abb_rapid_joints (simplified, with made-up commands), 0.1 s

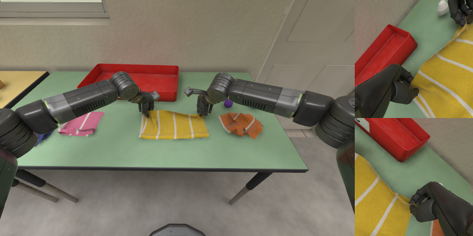R joints 93 30 -96 84 64 -62 58, 606 -108 29, -14 4 -99, 99 8 -14, 0, tips 15 46 121, 21 56 125, 4 56 124, -13 53 122, -28 55 110. L joints 87 34 -86 83 66 -63 35, 606 135 28, -13 4 -99, -94 31 14, 0, tips 15 -42 123, 21 -55 125, 4 -51 125, -13 -49 121, -28 -51 109. Torso joints 207. Base. Head 0 40. Camera 142 0 512, 68 0 -74, 0 -100 0
T_ROB_R: MoveAbsJ [93.3,30.4,-95.7,84.3,64.3,-62.0,58.3], v10, fine, tool0;
T_ROB_R: g_MoveTo 0.0;
T_ROB_R: Set_thumb [15.2,45.6,121.1];
T_ROB_R: Set_index [21.0,56.1,124.6];
T_ROB_R: Set_middle [4.0,55.7,124.2];
T_ROB_R: Set_ring [-12.8,53.0,121.7];
T_ROB_R: Set_little [-27.7,54.8,109.5];
T_ROB_L: MoveAbsJ [87.1,34.0,-85.8,83.4,65.6,-62.8,35.1], v10, fine, tool0;
T_ROB_L: g_MoveTo 0.0;
T_ROB_L: Set_thumb [14.8,-42.3,122.7];
T_ROB_L: Set_index [20.6,-54.8,125.0];
T_ROB_L: Set_middle [3.7,-51.4,124.6];
T_ROB_L: Set_ring [-12.9,-49.1,121.5];
T_ROB_L: Set_little [-27.8,-50.8,109.4];
Set_torso [206.9];
Set_base [0.0,0.0,0.0];
Set_head [0.0,40.0];

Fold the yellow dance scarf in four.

T_ROB_R: MoveAbsJ [93.3,30.1,-95.6,83.6,64.5,-61.9,57.8], v30, fine, tool0;
T_ROB_R: Set_thumb [15.7,42.1,122.1];
T_ROB_R: Set_index [21.0,55.2,124.1];
T_ROB_R: Set_middle [4.0,57.7,124.7];
T_ROB_R: Set_ring [-12.7,56.5,121.7];
T_ROB_R: Set_little [-27.7,58.3,109.5];
T_ROB_L: MoveAbsJ [87.1,33.8,-85.8,82.9,65.7,-62.8,34.9], v20, fine, tool0;
T_ROB_L: g_MoveTo 8.6;
T_ROB_L: Set_thumb [14.9,-34.8,124.2];
T_ROB_L: Set_index [21.1,-58.8,125.5];
T_ROB_L: Set_middle [3.7,-59.1,125.1];
T_ROB_L: Set_ring [-12.9,-58.9,121.5];
T_ROB_L: Set_little [-28.4,-60.6,109.4];
